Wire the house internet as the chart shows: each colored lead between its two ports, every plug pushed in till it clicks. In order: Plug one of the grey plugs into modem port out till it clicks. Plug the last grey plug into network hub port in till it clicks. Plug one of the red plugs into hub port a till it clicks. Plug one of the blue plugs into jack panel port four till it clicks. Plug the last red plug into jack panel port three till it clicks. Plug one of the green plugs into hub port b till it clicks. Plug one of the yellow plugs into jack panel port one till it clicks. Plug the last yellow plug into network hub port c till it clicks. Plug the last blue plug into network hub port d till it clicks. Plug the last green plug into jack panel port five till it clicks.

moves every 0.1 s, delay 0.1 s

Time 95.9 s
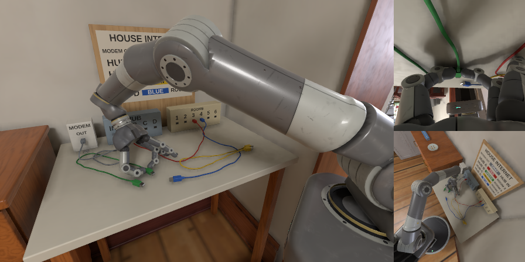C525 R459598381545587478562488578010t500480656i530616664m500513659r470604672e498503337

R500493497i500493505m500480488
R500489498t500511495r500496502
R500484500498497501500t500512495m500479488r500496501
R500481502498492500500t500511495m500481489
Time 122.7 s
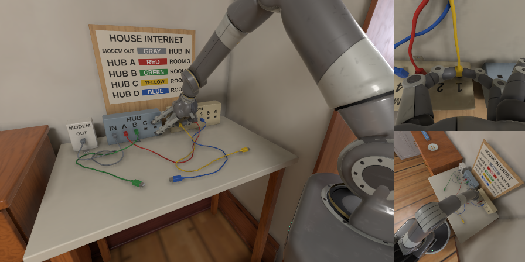C525 R480587458475588541412497453011t500481657i530625657m500515660r470626655e547470366

R497500506
R497499505i500502498r500499501
Rr500498502
Rr500497503
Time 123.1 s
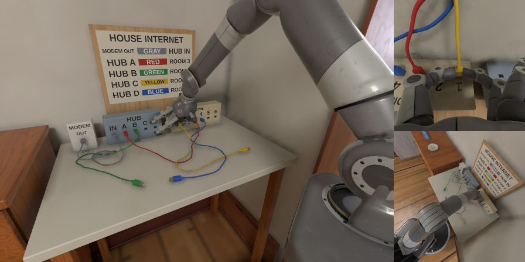C525 R480588459474587541413497451011t500481657i530625657m500515660r470627655e547471367

hold
Rr500497503
hold
Rt500504498m500493496r500501499
R499500502t500501500i500501499m500498499
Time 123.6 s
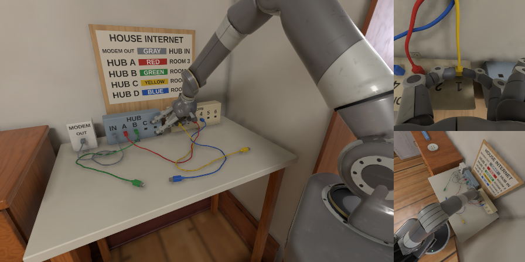C525 R480587459473587541413497450011t500481657i530625657m500515660r470626656e548471368

R499500501t500499500i500501500m500501500
Rt500498500m500502500
R499500501t500496500m500503500
R501500496500501500500t500496500m500503500
